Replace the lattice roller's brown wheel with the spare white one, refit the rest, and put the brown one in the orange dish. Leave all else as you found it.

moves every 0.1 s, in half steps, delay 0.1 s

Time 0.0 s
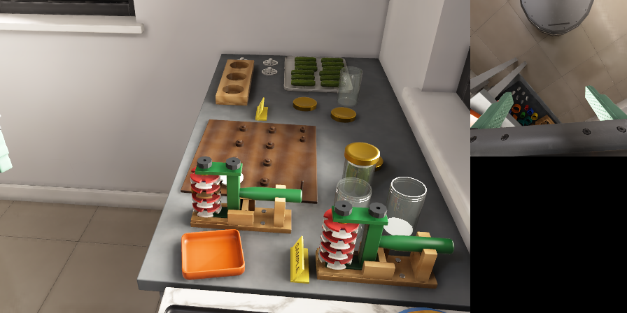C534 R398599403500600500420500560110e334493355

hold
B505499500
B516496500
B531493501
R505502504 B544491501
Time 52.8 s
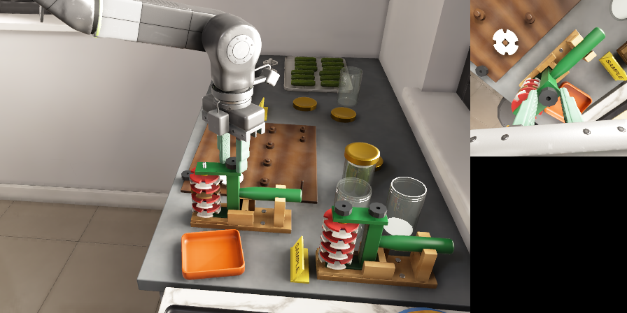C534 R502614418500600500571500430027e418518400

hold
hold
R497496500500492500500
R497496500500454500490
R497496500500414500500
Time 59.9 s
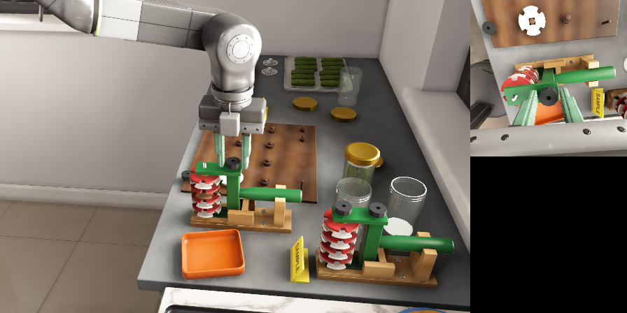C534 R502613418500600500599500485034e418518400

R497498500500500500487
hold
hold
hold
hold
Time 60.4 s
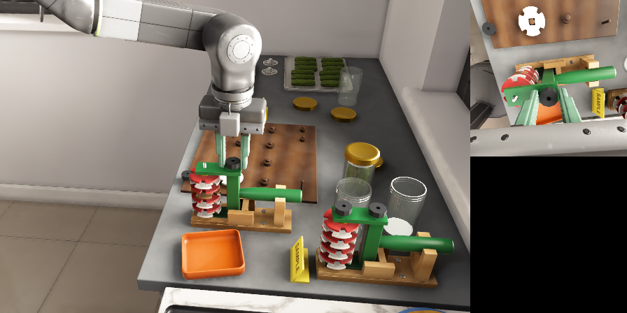C534 R502613418500600500599500485026e418518400

hold
R497498500500474500493
R497498500500430500504
R497498500501400498500
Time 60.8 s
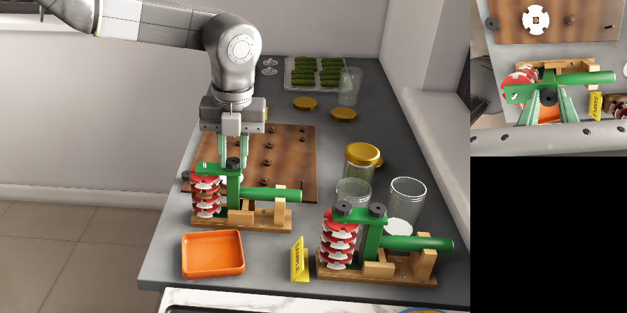C534 R502613418500600500600500509026e418518400

R498498499501390498500
R497498498500388500500
R498498499500390500500
R497498500500390500500
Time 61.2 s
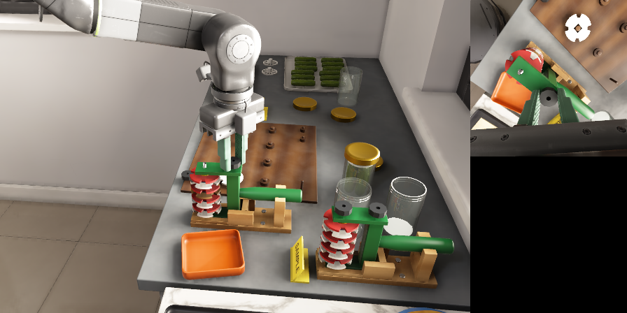C534 R502613418500600500560500580026e418518400

R497498500500388500500
R497498500500388500500
R497498500500390500500
R497498500502390501500
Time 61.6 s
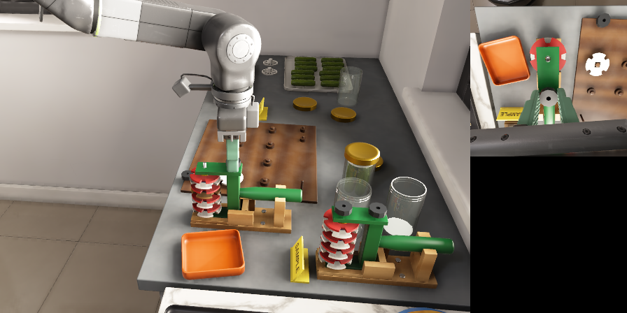C534 R502613418500600500481500598026e418518400

R496498499502388501500
R496498499500388500500
R497498500500388500500
R497498500500388500500
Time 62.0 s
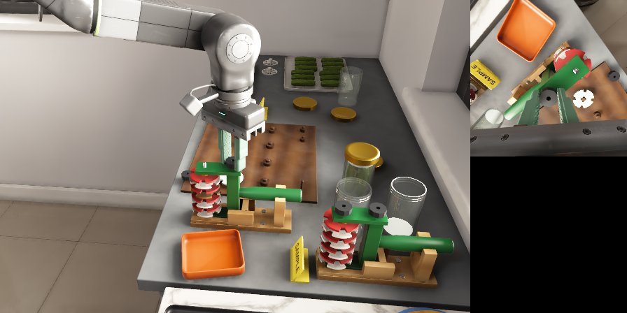C534 R501613418500600500414500552026e418518400

R498498499502390501500
R498498499502390501500
R496498499500388500500
R497498500500388500500
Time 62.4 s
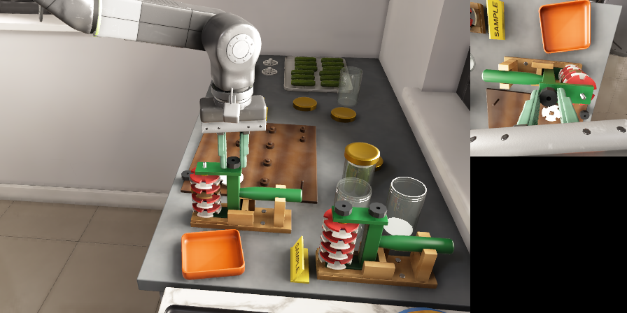C534 R502613418500600500404500471025e418518400

R497498500500390500500
R498498499500390500500
R497498500500388500500
R497498500500388500500
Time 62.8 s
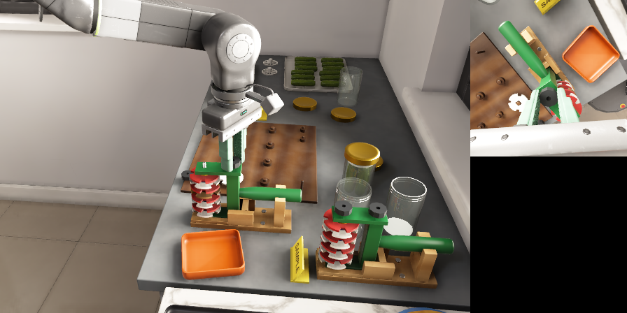C534 R502613418500600500458500409025e418518400

R497498500500388500500
R496498499500414500500
R497498498500458500500
hold
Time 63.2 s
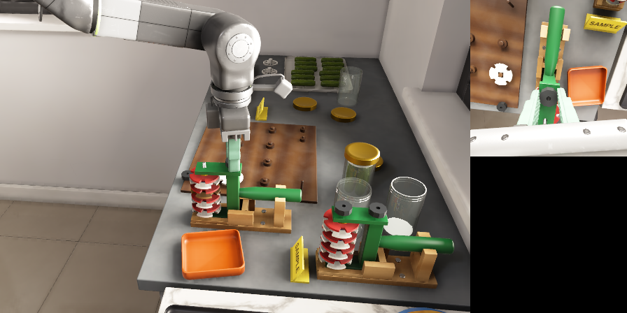C534 R501613418500600500516500401025e418518400

hold
R497498500500502500510
R497498500500500500508
hold
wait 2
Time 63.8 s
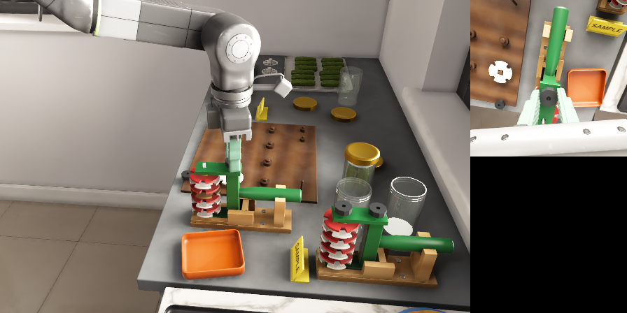C534 R501613418500600500517500401035e418518400

hold
R498498499500508500500
R498498499500548500500
R497498500500588500500
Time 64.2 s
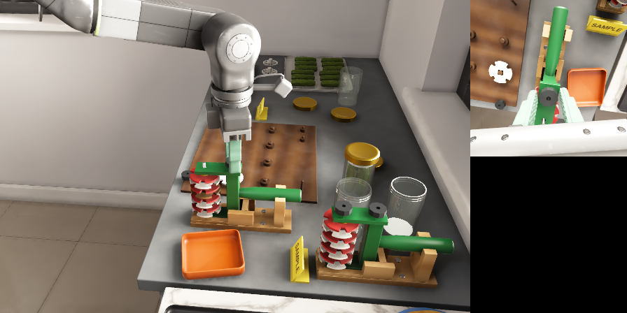C534 R502613418500600500510500400033e418518400

R497498500500606500500
R497498500498610499500
R497498498498612499500
R496498499500612500500
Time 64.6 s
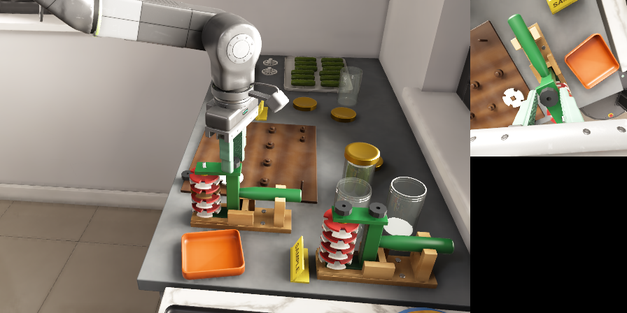C534 R502613418500600500436500423033e418518400

R497498500500612500500
R497498500500610500500
R497498500500610500500
R498498499500612500500
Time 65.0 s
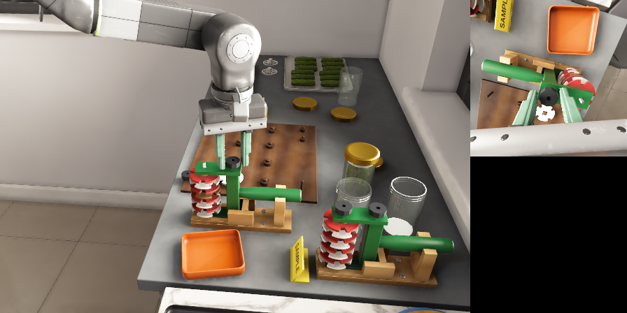C534 R501613418500600500400500496033e418518400

R498498499500612500500
R497498500500610500500
R497498500500610500500
R497498500500612500500
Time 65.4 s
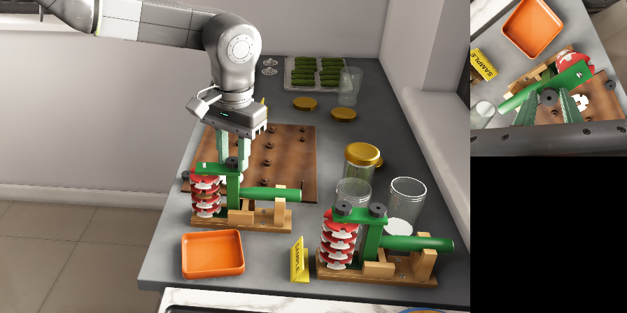C534 R502613418500600500430500572033e418518400

R497498498500612500500
R497498498500610500500
R497496500500610500500
R497498500499610502500
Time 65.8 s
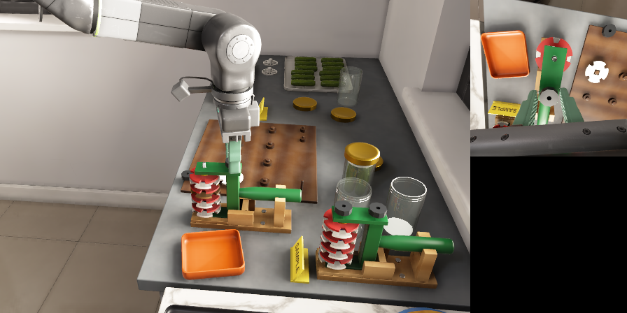C534 R502613418500600501507499600033e418518399

R497498500497612500500
R498498499498612499500
R497498500501610498500
R497498500501610498500
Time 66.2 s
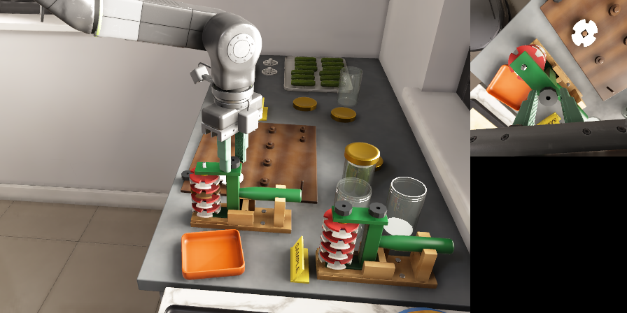C534 R502613418500600500579500562033e418518400

R497498500500612500500
R497498500500604500500
R498498499500564500500
R497498498500522500500
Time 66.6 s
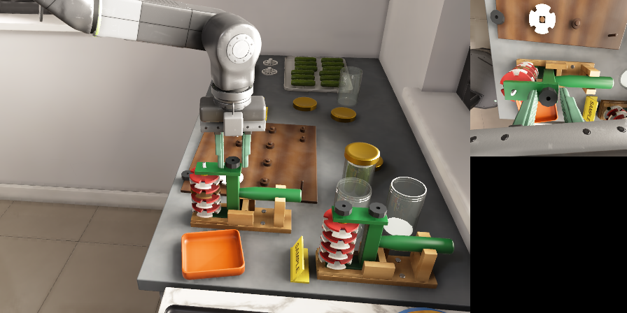C534 R502613418500600500599500489033e418518400

hold
R497498500500500500488
hold
hold
hold
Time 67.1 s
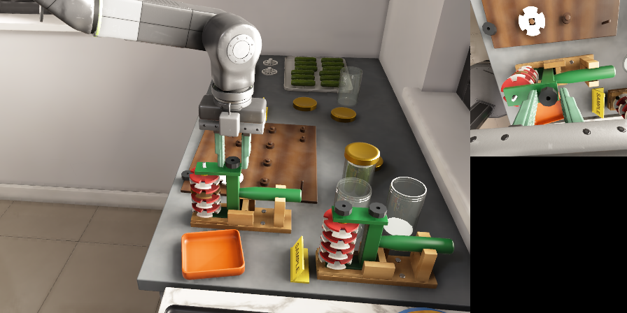C534 R502613418500600500599500485033e418518400

hold
hold
R497498500498492499491
R497498500500454500500
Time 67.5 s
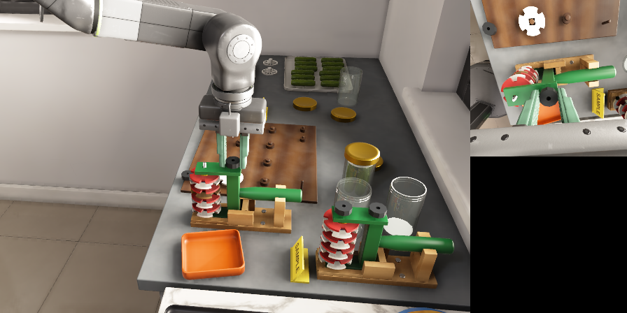C534 R502613418500600500599500487027e418518400

R498498499500412500500
R497498498501392498500
R496498499501390498500
R497498500500390500500
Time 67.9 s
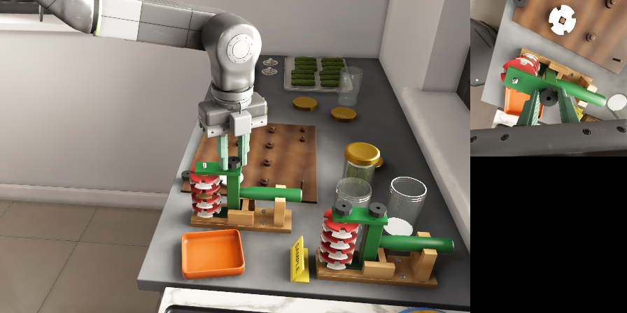C534 R502613418500600500582500557027e418518399

R497498500500388500500
R497498500500388500500
R497496500502390501500
R497498500502390501500
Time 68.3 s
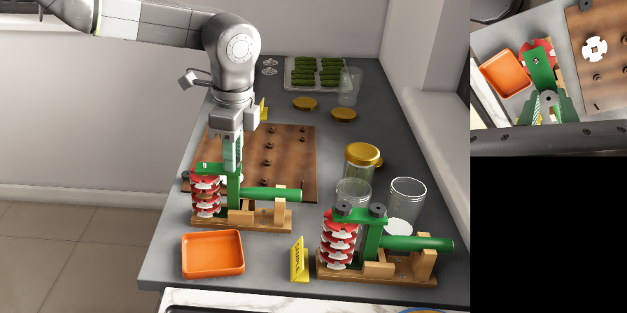C534 R502613418500600500513500599027e418518400

R498498499500388500500
R497498498500388500500
R497498500500388500500
R497498500500390500500
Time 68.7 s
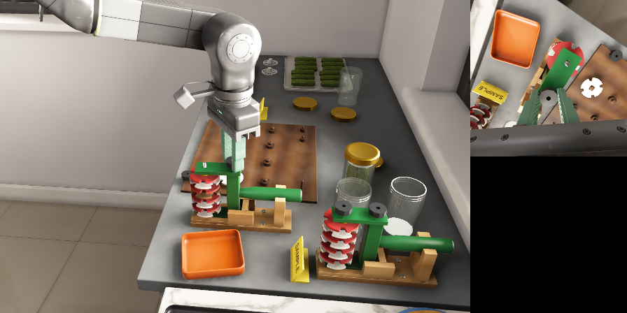C534 R502613418500600500434500576027e418518400

R497498500502390501500
R496498499502388501500
R496498499502388501500
R497498500500388500500
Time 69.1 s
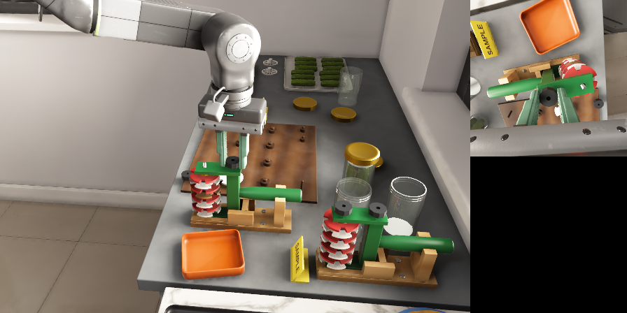C534 R502613418500600500400500502027e418518400

R497498500499390502500
R497498500499390502500
R498498499502388501500
R497498498502388501500
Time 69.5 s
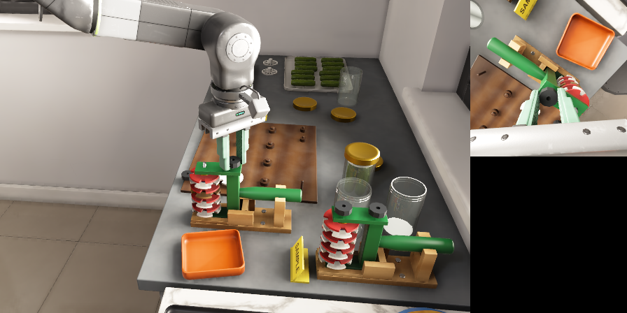C534 R502613418500600500432500427027e418518400

R497498498500390500500
R497498500499390502500
R497498500499396502500
R497498500500434500500
